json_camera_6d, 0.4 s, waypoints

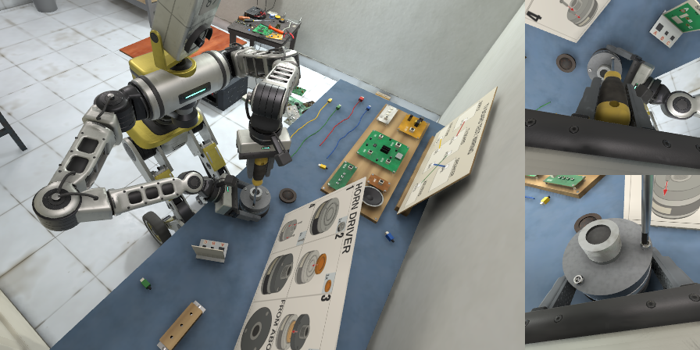R -24 86 881, 81 31 50, 9 77 -63, 92. L -9 -8 712, -11 64 76, -97 9 -21, 32. Base. Camera 1538, 10 -63 -77
{"right": {"position": [-0.024, 0.086, 0.881], "rotation": [0.581, -0.550, -0.600, 0.086, 0.774, -0.627], "gripper": 0.092}, "left": {"position": [-0.009, -0.008, 0.712], "rotation": [0.207, 0.766, -0.608, -0.972, 0.093, -0.214], "gripper": 0.032}, "base": [0.000, 0.000, 0.000]}

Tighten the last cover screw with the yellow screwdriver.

{"right": {"position": [-0.024, 0.086, 0.881], "rotation": [0.580, -0.553, -0.598, 0.091, 0.774, -0.627], "gripper": 0.088}, "left": {"position": [-0.012, -0.009, 0.710], "rotation": [0.854, 0.452, -0.258, -0.510, 0.629, -0.587], "gripper": 0.018}, "base": [0.000, 0.000, 0.000]}
